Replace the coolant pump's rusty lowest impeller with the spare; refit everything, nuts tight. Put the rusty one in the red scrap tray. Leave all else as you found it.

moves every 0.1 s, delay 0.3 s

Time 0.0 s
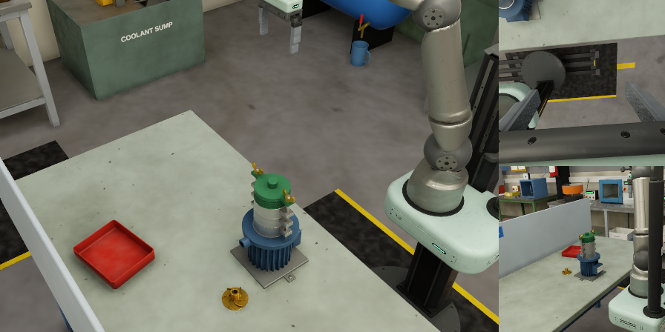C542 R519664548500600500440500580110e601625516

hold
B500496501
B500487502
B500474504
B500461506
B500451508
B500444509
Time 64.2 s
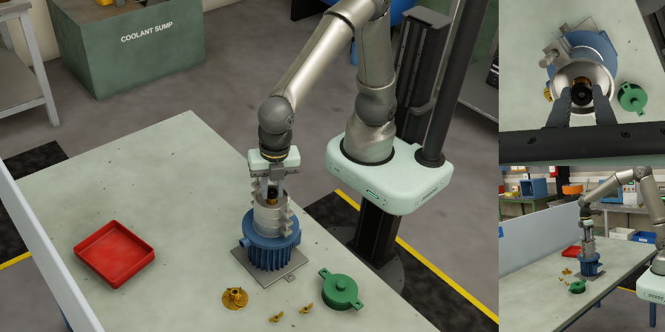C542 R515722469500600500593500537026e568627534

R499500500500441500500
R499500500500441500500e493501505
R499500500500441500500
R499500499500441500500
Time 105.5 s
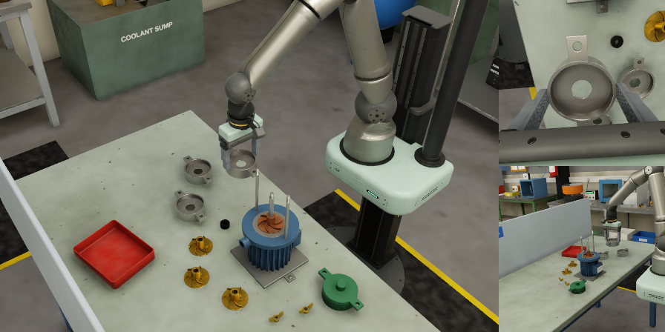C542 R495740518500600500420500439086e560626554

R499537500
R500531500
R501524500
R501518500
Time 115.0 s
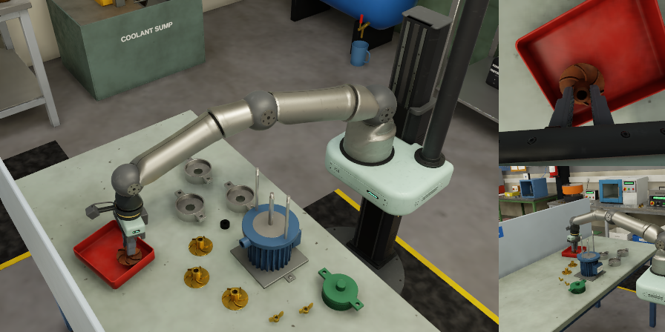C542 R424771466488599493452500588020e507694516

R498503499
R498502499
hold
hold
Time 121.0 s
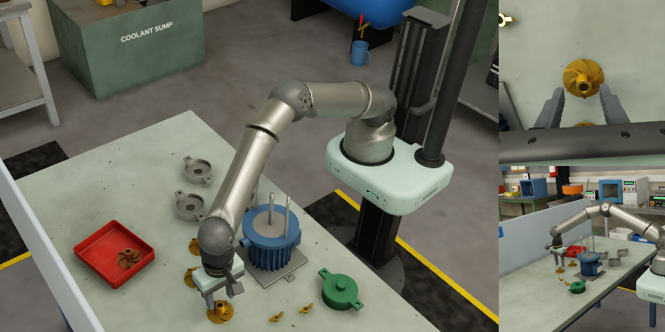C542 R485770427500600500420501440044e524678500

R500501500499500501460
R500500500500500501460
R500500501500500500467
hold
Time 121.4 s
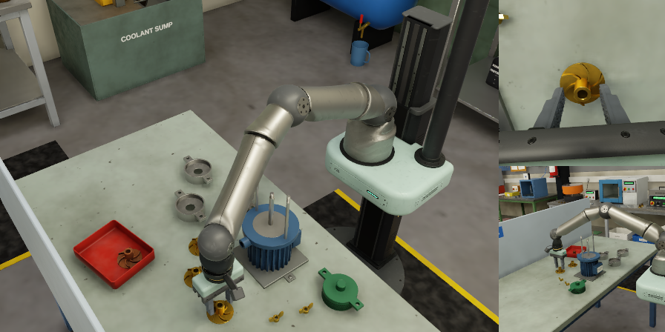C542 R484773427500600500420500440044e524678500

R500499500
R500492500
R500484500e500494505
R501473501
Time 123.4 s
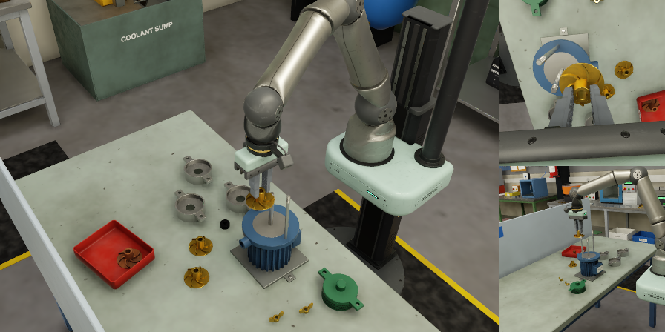C542 R510708463500600500420499440020e559628539

R503508505
hold
hold
hold
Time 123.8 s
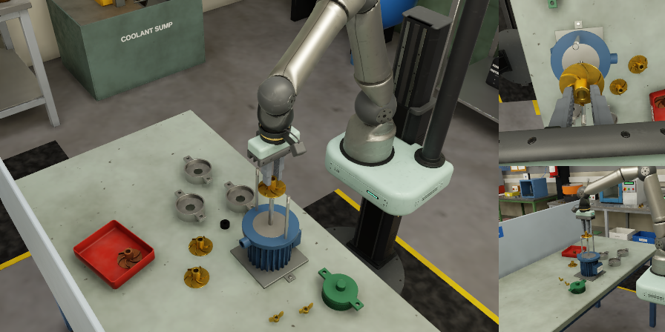C542 R515710470500600500420500440020e564626542

R500500499
R499501499
R499502499
R500503500
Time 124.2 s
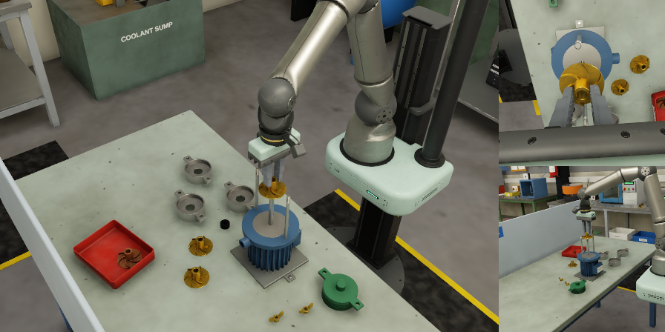C542 R515711470500600500420500440020e563626542

R500504500
R500504500
R500504500
R500504500
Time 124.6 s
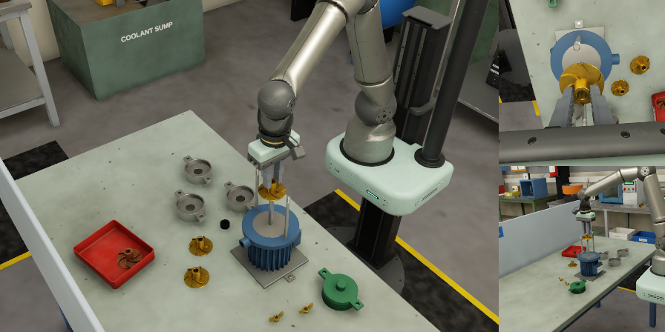C542 R515712469500600500420500440020e563627542

R500504500
R500504500
hold
R500501500
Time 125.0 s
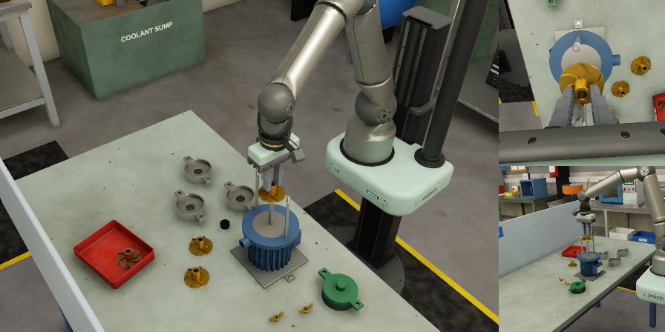C542 R515715469500600500420500440020e562627541

hold
hold
hold
R500505501
R500513500
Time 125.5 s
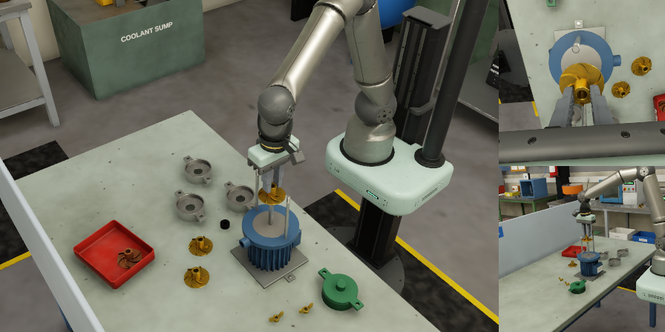C542 R515715469500600500420500440020e562627541

R500521500
R500526500e486505497
R500529500
R500529500
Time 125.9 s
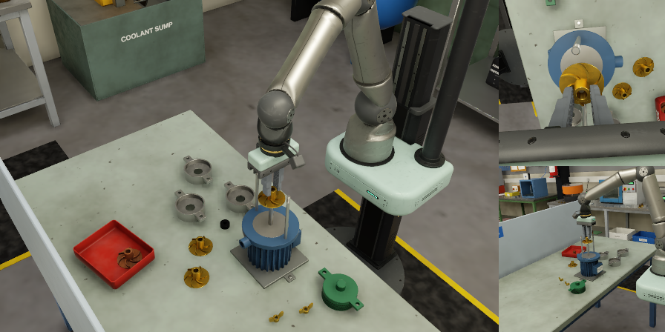C542 R515721470500600500420500440020e560628540

R500525499
R500522500
R500517500
R500514500
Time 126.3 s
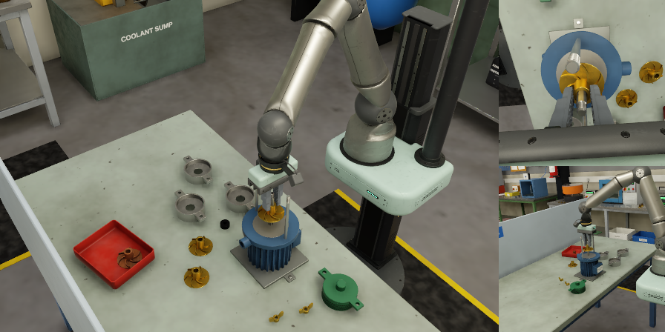C542 R515732469500600500420500439020e555630539

R500510500
R500507500
hold
hold
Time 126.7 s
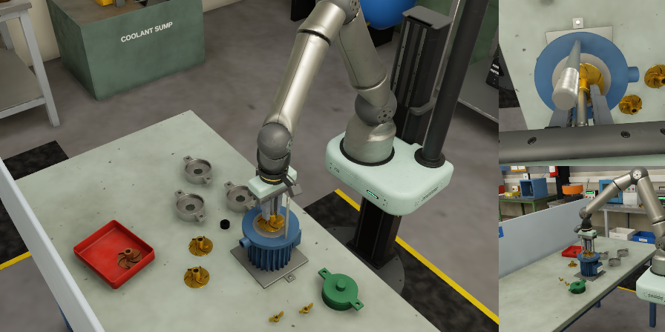C542 R515740469500600500420500440020e551632537

R499501500500500500518
hold
hold
hold
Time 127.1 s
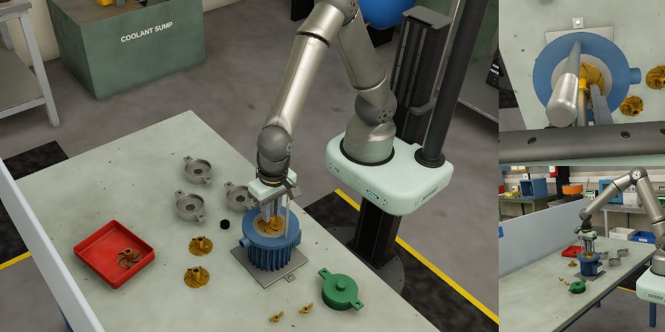C542 R515741469500600500420500440022e550632536

R501498500
R500492500
R500484500
R500474500
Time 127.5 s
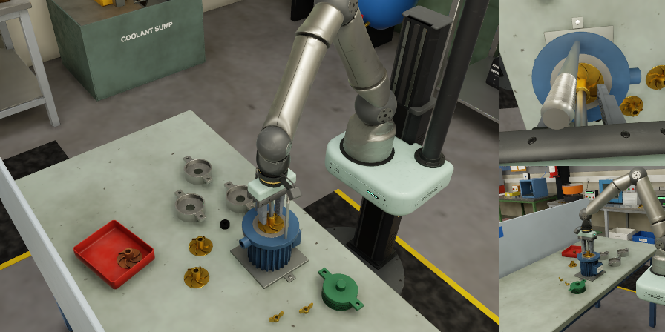C542 R515741469500600500420500440039e550632536

R501465500
R500455502
R498449504500500500540
R496452510500500500540
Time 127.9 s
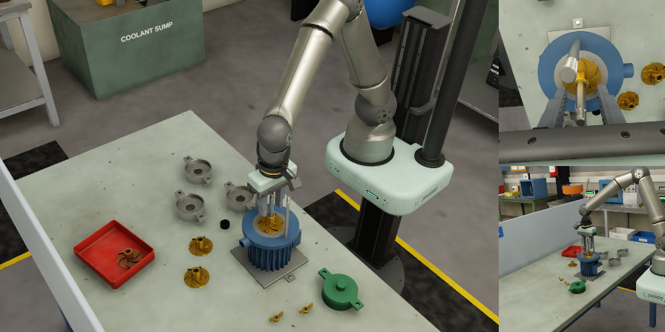C542 R515732470500600500420500440039e554630538

R494458516500500500540
R490469525501500500527
R487480533
R483494541
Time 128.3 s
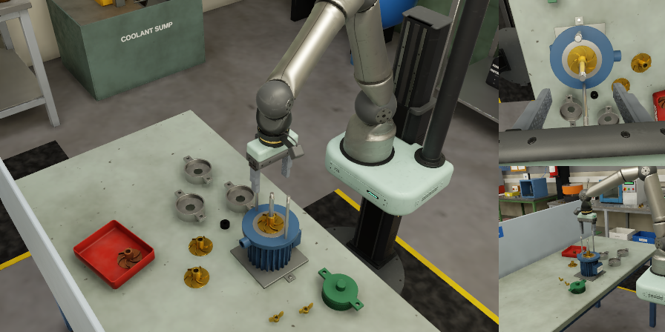C542 R513709474500600499420499439090e565625544

R482506547
R481520549
R481531548
R482541545
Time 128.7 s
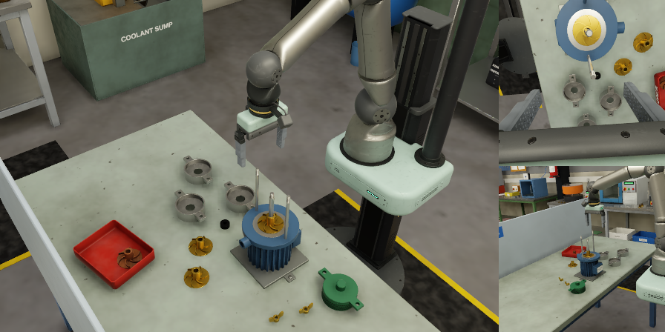C542 R506705491500600500420500440106e572623549

R484548540500500500500
R487553534
R489555527
R493554518
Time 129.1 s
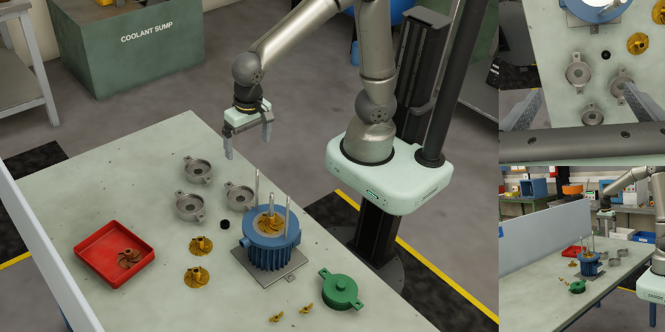C542 R498723511500600500420500439106e568624552

R496552511e465513504
R498546505
R499540502
R500532500
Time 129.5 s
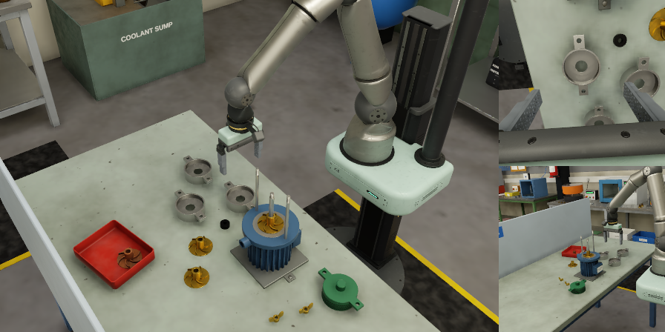C542 R495746519500600500421500439106e554628554

R500525499
R500518500
R500511500
R500505500
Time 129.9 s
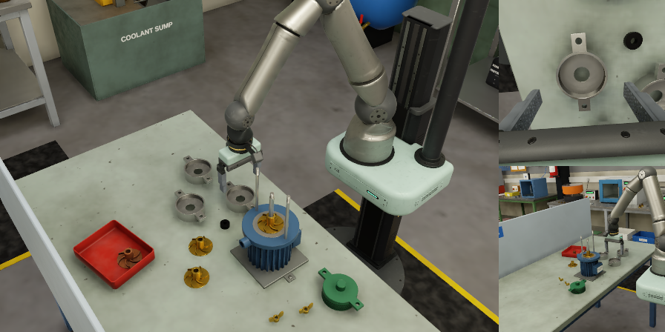C542 R495760520500600500420500439106e545632553

hold
hold
hold
R500506500
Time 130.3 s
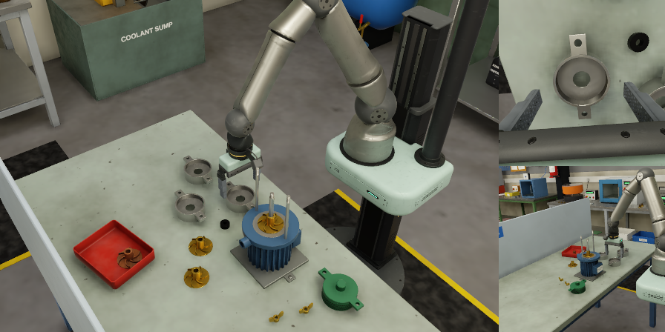C542 R495764520500600500420500439106e541635552

R500512500
R500516500
R500516500
R501514500
R500509500
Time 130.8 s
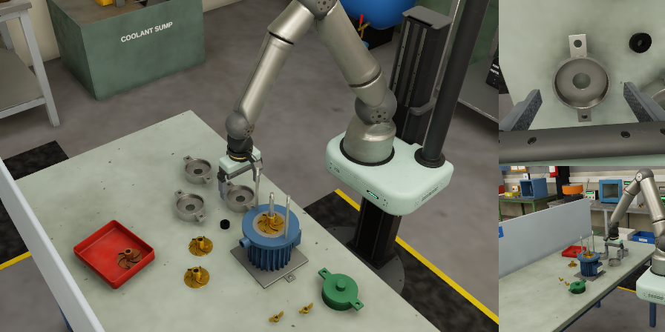C542 R495768520500600500420500439106e538637551

R500504500
R500501500500501500460
R500500500500500500460
R500500500500500500460
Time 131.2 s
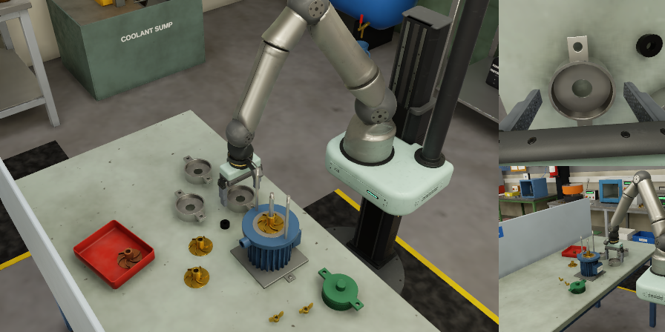C542 R495773520500600500420500439106e535639549

R500500500500500500490
R500499500500500500490
R500493500500500500490
R500485500
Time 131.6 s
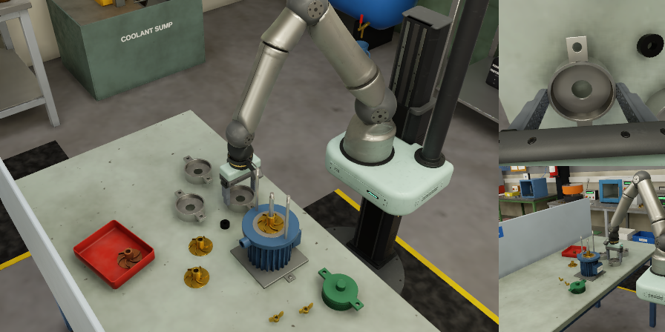C542 R495773520500600500420500440085e535639549

R500474500
R499464500
R500454500
R500447499
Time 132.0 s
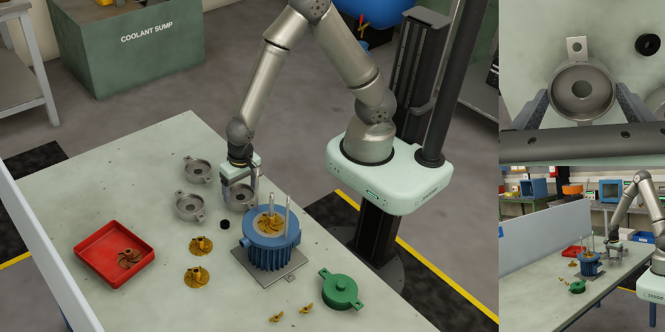C542 R495770520500600500420500440086e537638550

R502441496
R503439492
R505439487
R506440483
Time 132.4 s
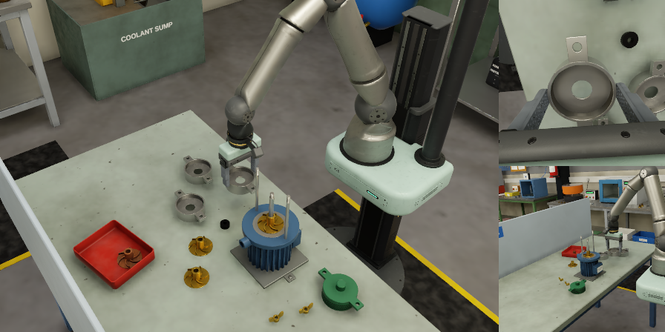C542 R495752520500600500420500440086e551630554

R508442477
R511445471
R513450465
R516456460
